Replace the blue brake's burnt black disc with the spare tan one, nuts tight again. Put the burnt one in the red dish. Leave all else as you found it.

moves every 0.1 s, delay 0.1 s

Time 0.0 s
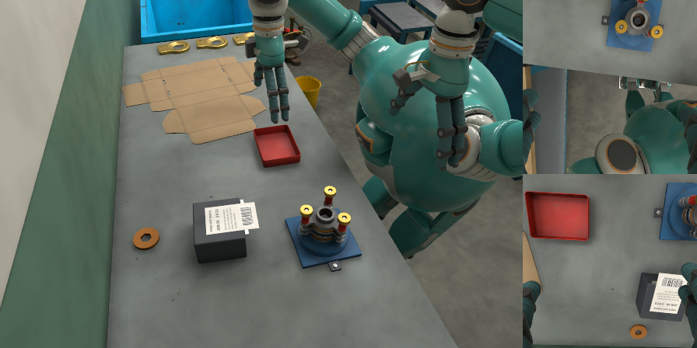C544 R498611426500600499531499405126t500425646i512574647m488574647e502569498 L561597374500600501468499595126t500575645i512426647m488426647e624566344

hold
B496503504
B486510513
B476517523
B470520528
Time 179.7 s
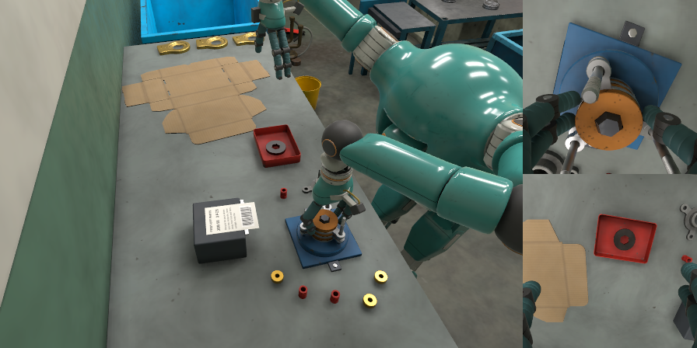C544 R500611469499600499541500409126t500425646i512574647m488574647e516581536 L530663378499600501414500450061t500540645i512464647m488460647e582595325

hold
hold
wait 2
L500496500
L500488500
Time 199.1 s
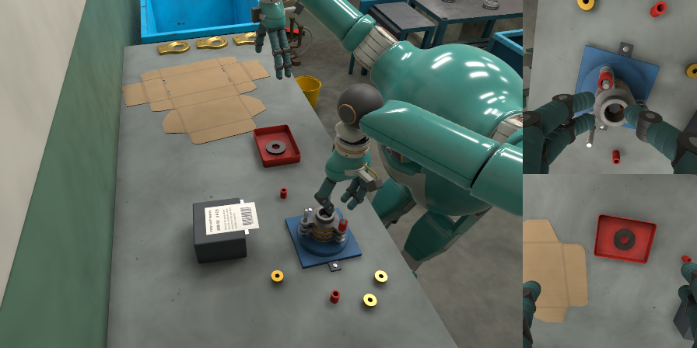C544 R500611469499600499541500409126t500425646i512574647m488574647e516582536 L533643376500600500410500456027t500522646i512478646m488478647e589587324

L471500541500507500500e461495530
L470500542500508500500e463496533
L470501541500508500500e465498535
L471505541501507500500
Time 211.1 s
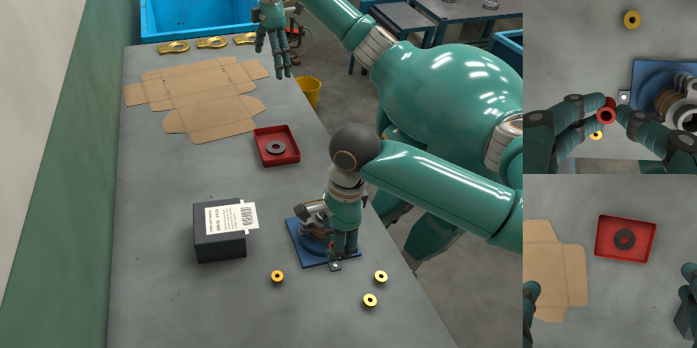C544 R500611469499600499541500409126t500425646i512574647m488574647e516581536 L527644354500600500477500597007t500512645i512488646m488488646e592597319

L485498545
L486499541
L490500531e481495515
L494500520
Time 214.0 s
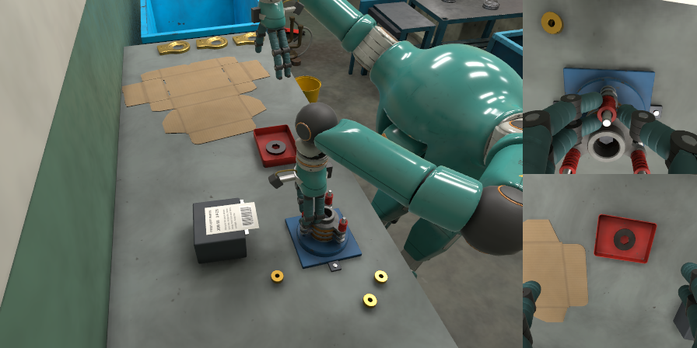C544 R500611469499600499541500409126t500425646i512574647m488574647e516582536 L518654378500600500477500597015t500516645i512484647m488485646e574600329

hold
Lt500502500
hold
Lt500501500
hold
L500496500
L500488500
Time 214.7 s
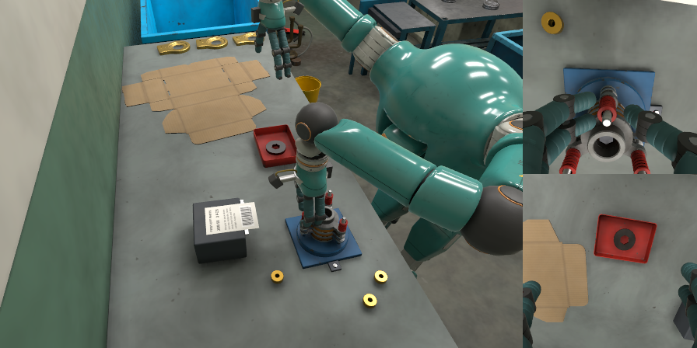C544 R500611469499600499541500409126t500425646i512574647m488574647e516582536 L518654377500600500477500597025t500522645i512479647m488479646e574600329

L500482500
L501479500500499500500
L507481496500494500500t500504500i500496500m500496500
L515486489500486500500
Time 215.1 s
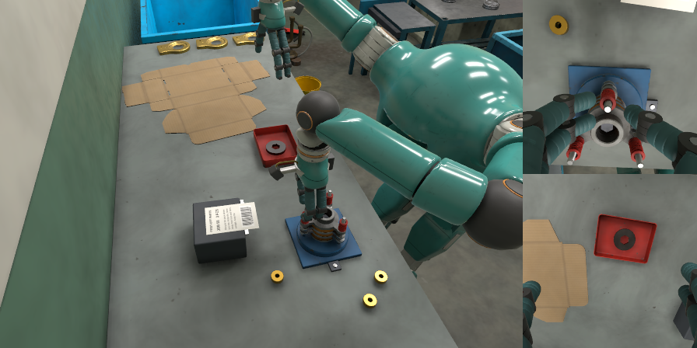C544 R500611469499600499541500409126t500425646i512574647m488574647e516582536 L518647377500600500476500597025t500522645i512479647m488479646e574597329

L526492482501476500500m500496500e529491484
L534497477501467500500e538492480
L540500474500463500500e543496479
L541500473500462500500e546497481
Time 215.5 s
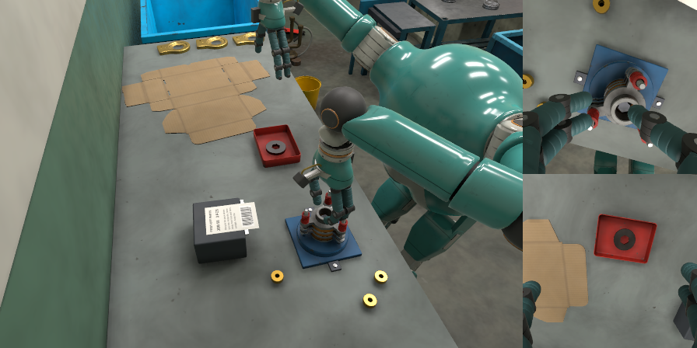C544 R500611469500600499541500409126t500425646i512574647m488574647e516582536 L528643370500600500445499583033t500526645i512475647m488475646e586593323

L540504474500462500500
L539511474500463499500
L534522477501467499500
L527532482501474500500
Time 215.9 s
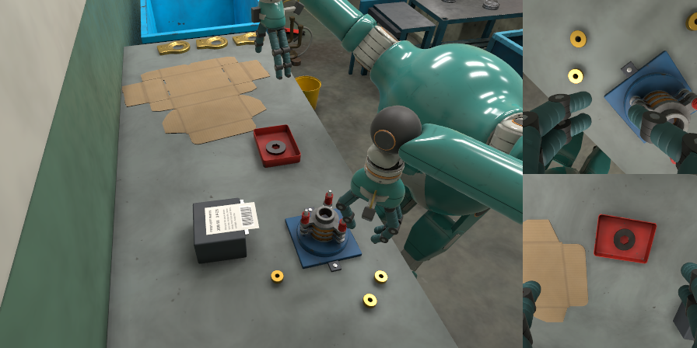C544 R500611469499600499541500409126t500425646i512574647m488574647e516581536 L546645359499600500408500540033t500526645i512475647m488475646e607594315

L519539487500482500500
L511541493500489499500
L505535497500495499500
L501525499
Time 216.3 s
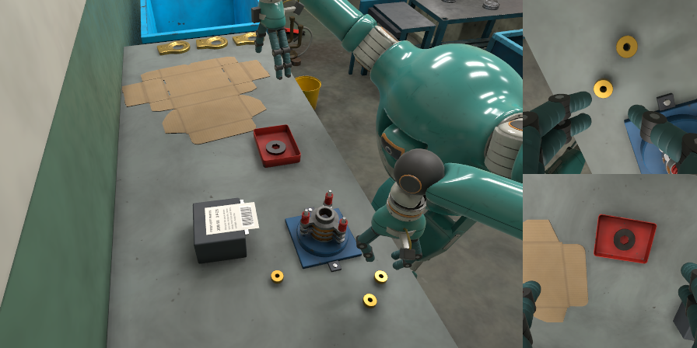C544 R500611469499600499541500409126t500425646i512574647m488574647e516581536 L555661353500600501401500511034t500526645i512475647m488475646e618599312

L500515500
L500506500
hold
hold
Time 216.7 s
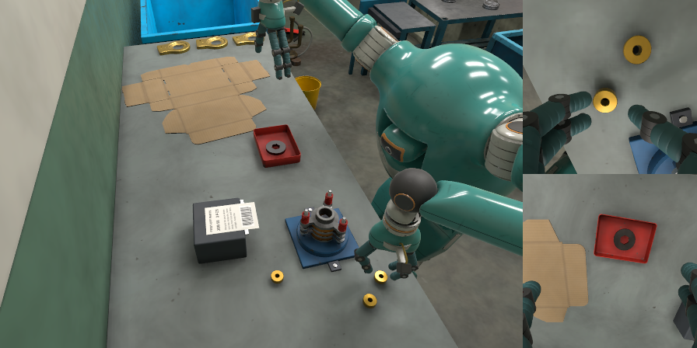C544 R500611469499600499541500409126t500425646i512574647m488574647e516581536 L556669352500600500400500509034t500526645i512475647m488475646e617601311

hold
L501507500e500497501
L502514499499499501500t500496500i500504500m500504500e501500500
L502515499t500490500i500505500m500510500
L501512500500500500500t500495500i500505500m500506500
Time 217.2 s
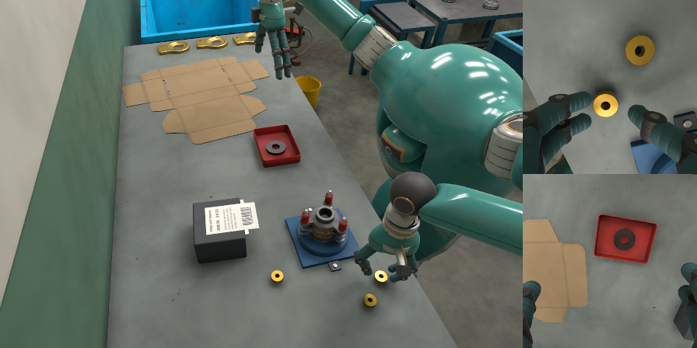C544 R500611469500600499541500409126t500425646i512574647m488574647e516582536 L556672352500600500400500509033t500525645i512476647m488475646e617601311

L500507500t500495500i500505500m500505500
Lt500500501i500505500m500501500
Lt500499500i500501500
Lt500492497i500505498m500506498
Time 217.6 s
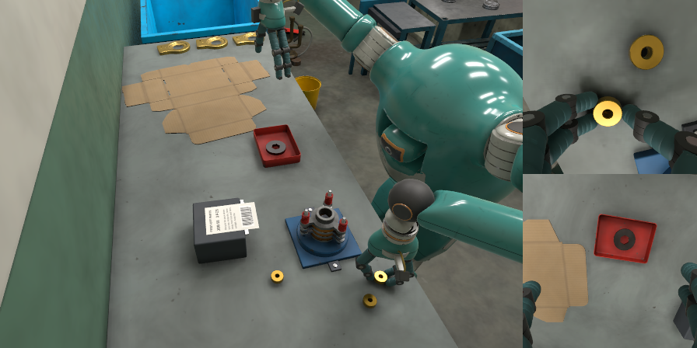C544 R500611469499600499541500409126t500425646i512574647m488574647e516582536 L556675352500600500400500509021t500519646i512481647m488481647e617602311

Lt500485493i500509496m500511496
Lt500481491i500513494m500515494
L500499500i500513495
L500491500t500483493i500514495m500515495
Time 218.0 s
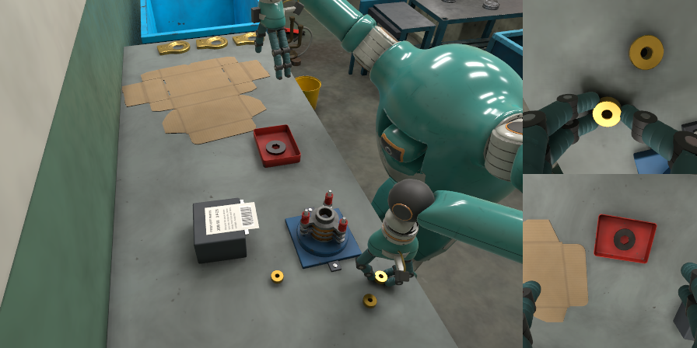C544 R500611469499600499541500409126t500425646i512574647m488574647e516582536 L556675352500600500400500509017t500517644i512482646m488483646e617602311

L500481500500499500500
L499468501500496500500
L497458503500491500500
L493454506500481500500
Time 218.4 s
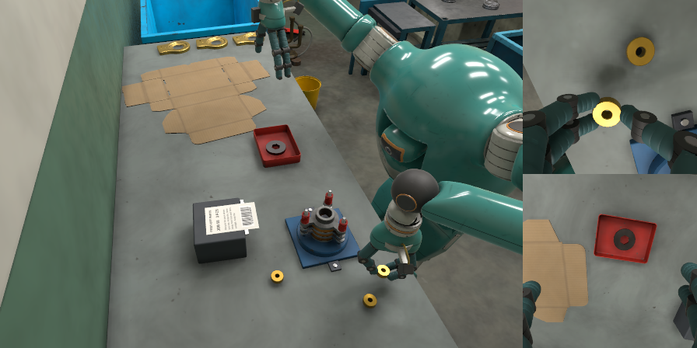C544 R500611469499600499541500409126t500425646i512574647m488574647e516582536 L556667352500600500400500506017t500517644i512483646m488483646e618600312

L489455509500470500500e486484506
L485462513501459500500e480483508
L482472515501451500500e476485509
L480483516500447500500e474488509
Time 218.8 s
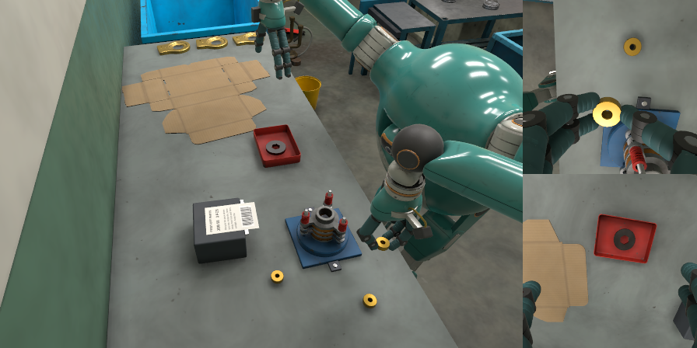C544 R500611469499600499541500409126t500425646i512574647m488574647e516581536 L551648356500600500407500463017t500517644i512483646m488483646e613593314

L480490516500445500500e475489509
L480496517501444501500e476490510
L481499517501445501500e478490511
L482501515500448501500
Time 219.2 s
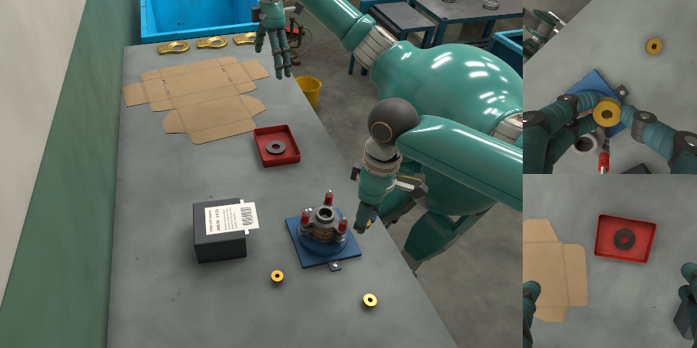C544 R500611469499600499541500409126t500425646i512574647m488574647e516581536 L543642363500600500464500407017t500517644i512483646m488483646e602588318

L483501513500453501500
L487502510500465501500
L492503507501478500500
L497502503501489500500
